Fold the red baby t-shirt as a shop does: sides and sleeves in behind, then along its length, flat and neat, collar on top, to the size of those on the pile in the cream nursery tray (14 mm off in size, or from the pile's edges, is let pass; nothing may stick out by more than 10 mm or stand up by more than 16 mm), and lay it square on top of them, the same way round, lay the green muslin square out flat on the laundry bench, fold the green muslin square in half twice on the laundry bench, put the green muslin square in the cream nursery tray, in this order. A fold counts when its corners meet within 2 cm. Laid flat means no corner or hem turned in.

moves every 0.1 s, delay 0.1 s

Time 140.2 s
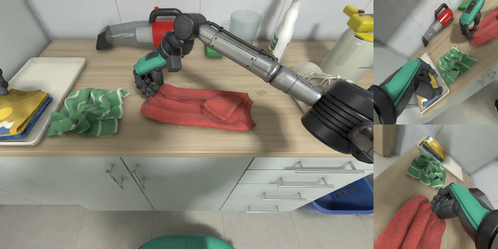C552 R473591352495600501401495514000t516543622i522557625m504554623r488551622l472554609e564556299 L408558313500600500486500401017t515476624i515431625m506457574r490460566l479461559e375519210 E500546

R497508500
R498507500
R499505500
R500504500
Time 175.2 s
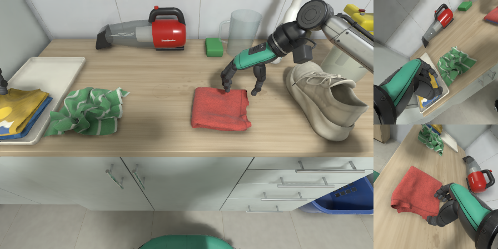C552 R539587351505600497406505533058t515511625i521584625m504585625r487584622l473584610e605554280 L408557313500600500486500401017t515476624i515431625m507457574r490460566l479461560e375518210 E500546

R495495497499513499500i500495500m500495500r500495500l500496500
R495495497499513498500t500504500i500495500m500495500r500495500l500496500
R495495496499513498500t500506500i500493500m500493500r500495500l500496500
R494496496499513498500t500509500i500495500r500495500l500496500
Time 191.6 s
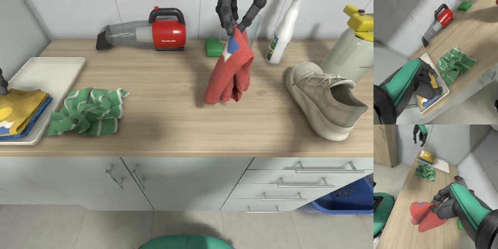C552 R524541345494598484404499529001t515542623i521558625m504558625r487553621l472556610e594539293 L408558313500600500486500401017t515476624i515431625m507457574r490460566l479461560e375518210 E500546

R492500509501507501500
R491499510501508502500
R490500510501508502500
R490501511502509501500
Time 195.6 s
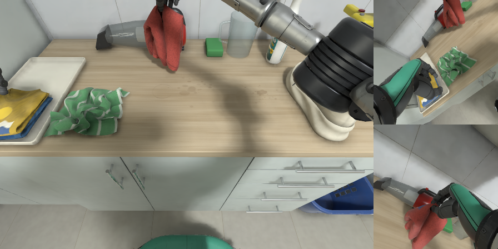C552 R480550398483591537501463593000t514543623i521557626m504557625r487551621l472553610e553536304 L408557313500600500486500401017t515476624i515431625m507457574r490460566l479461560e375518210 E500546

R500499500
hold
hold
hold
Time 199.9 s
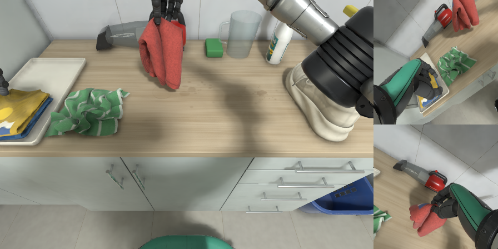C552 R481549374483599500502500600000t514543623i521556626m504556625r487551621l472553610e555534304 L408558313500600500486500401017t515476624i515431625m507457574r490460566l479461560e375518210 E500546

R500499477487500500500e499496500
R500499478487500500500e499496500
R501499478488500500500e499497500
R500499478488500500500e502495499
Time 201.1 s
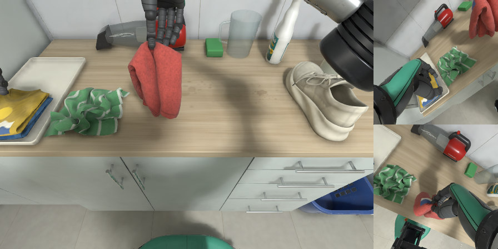C552 R481549344482585451502550586000t514543623i522556626m504556625r487551621l472553610e557526304 L408558313500600500486500401017t515476624i515431625m507457574r490460566l479461560e375518210 E500546

R500501485491500500500t503518492i499487495e503492499
R501500487492500500500t504521490i499486494e503495499
R501500488492500500500t504519492i499487495r500499500l500499500e500497500
R500500489493500500500t503516493i498489496m500495498e502498499
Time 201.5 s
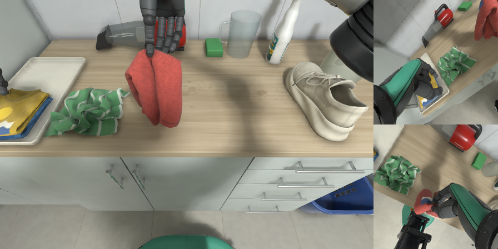C552 R481549337482578440502561579000t514543623i522556626m504556625r487551621l472553610e558523304 L408558313500600500486500401017t515476624i515431625m507457574r490460566l479461560e375518210 E500546

R500500490494500501500t502509497i499493498m500497499e502497500
hold
R500499499499500500500
hold
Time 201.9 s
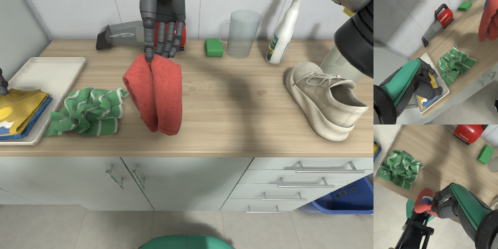C552 R481549334481573435501567575000t514542624i521556626m504556625r487550621l472552610e559522304 L408558313500600500486500401017t515476624i515431625m507457574r490460566l479461560e375518210 E500546

Ri499492497
hold
R500500499
hold
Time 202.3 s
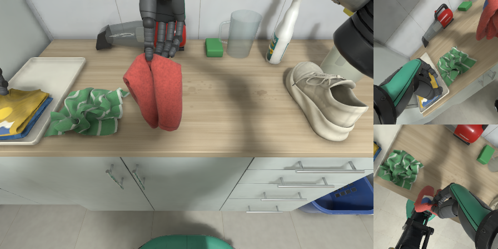C552 R481549334481573435501567574000t514542624i521556626m504556625r487550621l472552610e559522304 L408558313500600500486500401017t515476624i515431625m507457574r490460566l479461560e375518210 E500546

hold
hold
hold
hold
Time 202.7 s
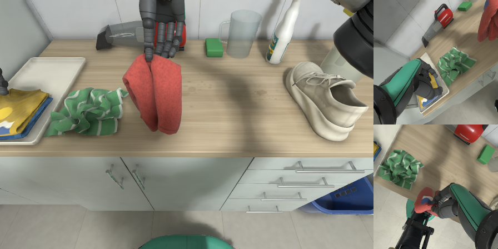C552 R481549334481573435501567574000t513542624i521556626m504556625r487550621l472552610e559522304 L408558313500600500486500401017t515476624i515431625m507457574r490460566l479461560e375518210 E500546

hold
hold
hold
hold
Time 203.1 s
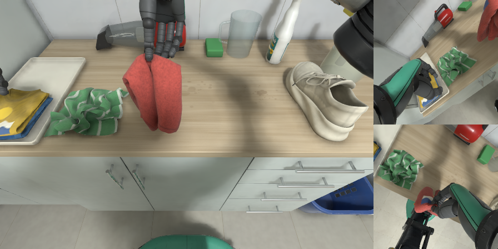C552 R481549334481573435501567574000t513542624i521556626m504556625r487550621l472552610e559522304 L408558313500600500486500401017t515476624i515431625m507457574r490460566l479461560e375518210 E500546

hold
hold
hold
hold
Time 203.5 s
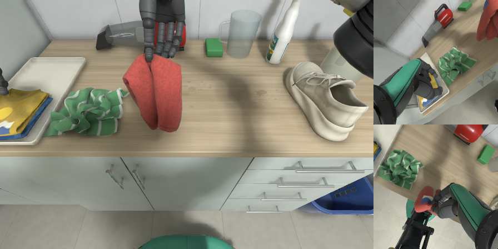C552 R481549334481573435501567574000t513542624i521556626m504556625r487550621l472552610e559522304 L408558313500600500486500401017t515476624i515431625m507457574r490460566l479461560e375518210 E500546

hold
hold
hold
hold
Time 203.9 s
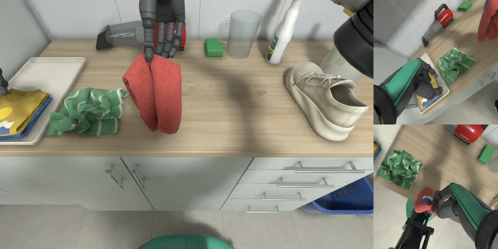C552 R481549334481573435501567574000t513542624i521556626m504556625r487550621l472552610e559522304 L408558313500600500486500401017t515476624i515431625m507457574r490460566l479461560e375518210 E500546

hold
hold
hold
hold
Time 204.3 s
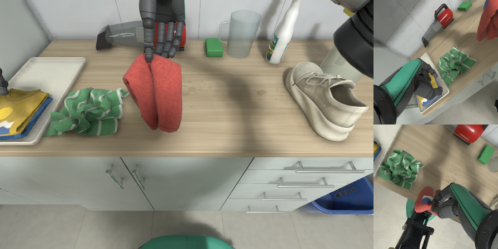C552 R481549334481573435501567574000t513542624i521556626m504556625r487550621l472552610e559522304 L408558313500600500486500401017t515476624i515431625m507457574r490460566l479461560e375518210 E500546

hold
hold
hold
hold
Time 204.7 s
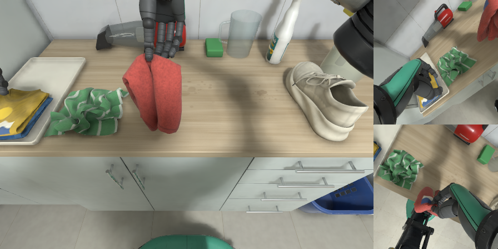C552 R481549334481573435501567574000t513542624i521556626m504556625r487550621l472552610e559522304 L408558313500600500486500401017t515476624i515431625m507457574r490460566l479461560e375518210 E500546

hold
hold
hold
hold
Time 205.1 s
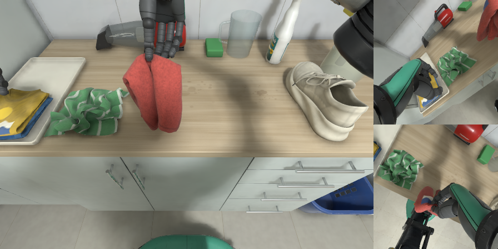C552 R481549334481573435501567574000t513542624i521556626m504556625r487550621l472552610e559522304 L408558313500600500486500401017t515476624i515431625m507457574r490460566l479461560e375518210 E500546

hold
hold
hold
hold
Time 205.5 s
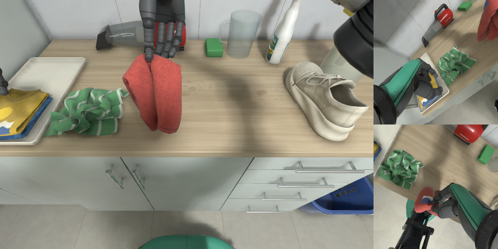C552 R481549334481573435501567574000t513542624i521556626m504556625r487550621l472552610e559522304 L408558313500600500486500401017t515476624i515431625m507457574r490460566l479461560e375518210 E500546

hold
hold
hold
hold
R500500492e506496499
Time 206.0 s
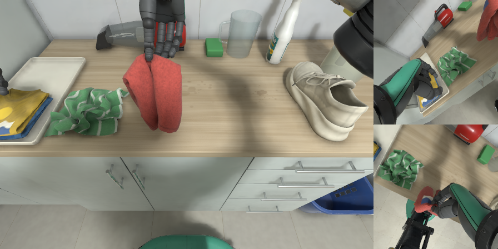C552 R481549334481573435501567574000t513542624i521556626m504556625r487550621l472552610e559522304 L408558313500600500486500401017t515476624i515431625m507457574r490460566l479461560e375518210 E500546

R501501484e512492498
R502502480
R501502480501500500500t503511496m501496498
R501503480t503510496
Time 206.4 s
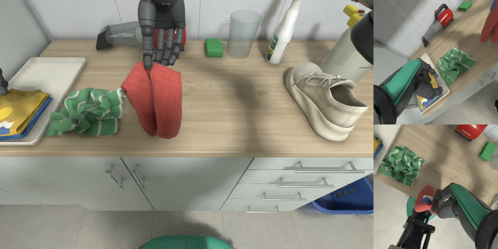C552 R481550327481574435501566575000t514542624i521556626m504556625r487550621l472552610e563521303 L408558313500600500486500401017t515476624i515431625m507457574r490460566l479461560e375518210 E500546

R501503481t503510497
R501504483501500500500
R501505485
R501506488
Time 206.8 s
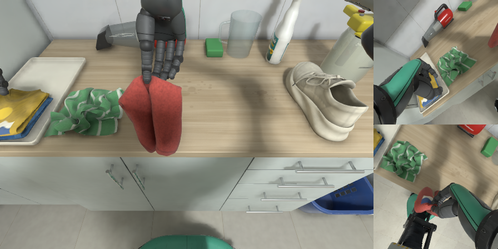C552 R481551319481575436502565576000t514542624i521556626m504556625r487550621l472552610e567522303 L408558313500600500486500401017t515476624i515431625m507457574r490460566l479461560e375518210 E500546

R500507492501499500500
R500508498500499500500r500499500
R501509502
R502510507499500500500
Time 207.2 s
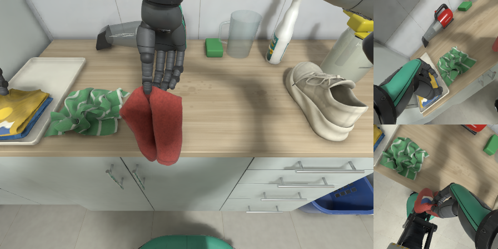C552 R481555317482575436501565576000t514542624i521556626m504556625r487550621l472552610e569524303 L408558313500600500486500401017t515476624i515431625m507457574r490460566l479461560e375518210 E500546

R502511510499500500500
R501513512499500500500
R501514514499500500500e497503501
R502515515
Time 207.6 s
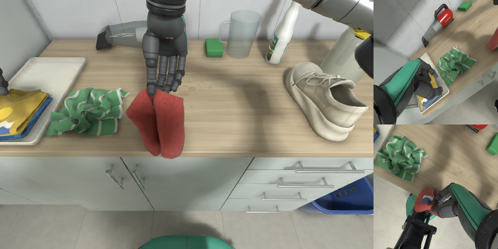C552 R482560321482574435501566575000t514542624i521556626m504556625r487549621l472552610e569527303 L408558313500600500486500401017t515476624i515431625m507457574r490460566l479461560e375518210 E500546

R502515516499501500500
R502516517
R501516519500500500500
R501517520
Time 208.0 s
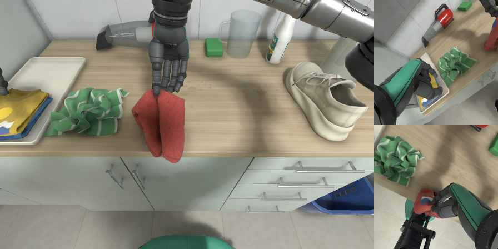C552 R483567329481573434501567574000t514542624i521556626m504556625r487549621l472552610e567529303 L408558313500600500486500401017t515476624i515431625m507457574r490460566l479461560e375518210 E500546

R501517521
R501517522
R501517523
R500517522501500500500t503511496i500491497
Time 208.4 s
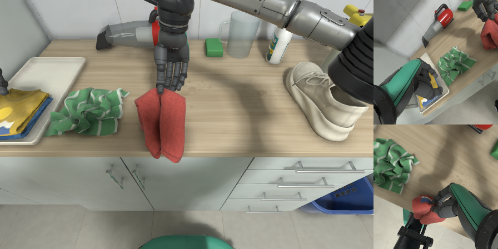C552 R483575338482573434501567574000t514542624i521556626m504556625r487549621l472552610e563532304 L408558313500600500486500401017t515476624i515431625m507457574r490460566l479461560e375518210 E500546

R500516521502500500500t503514494i500490496m500495498
R500514520504500500500t503516494i499488496
R501513519505500500500t503518492i498487495m500494497
R500513518506500500500t503521491i498486494m500493497
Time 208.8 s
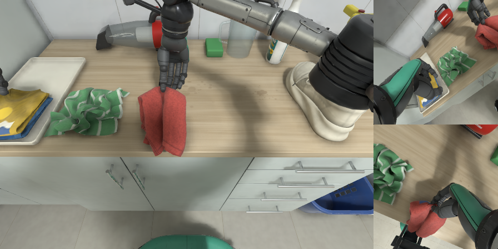C552 R483581348482575436501565576000t514543624i522556626m504556625r487549621l472552610e558535304 L408558313500600500486500401017t515476624i515431625m507457574r490460566l479461560e375518210 E500546

R500513518506501500500t504519492i499487495l500499500
R500512518505501500500t504521491i499486494m501493497
R500511518505500500500t504519492i499487495m501494497
R500510517505500500500t503516494i499488496m501495498
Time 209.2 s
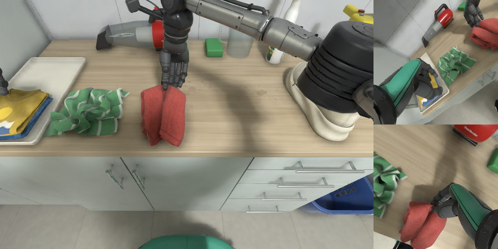C552 R483587356481579442501559581000t514543624i521556626m504555625r487549621l472551610e554536304 L408558313500600500486500401017t515476624i515431625m507457574r490460566l479461560e375518210 E500546

R500509516505500500500t503510496i500492497m500496498
R500508515506500499500
R500507514507500500500
R500506513507500500500
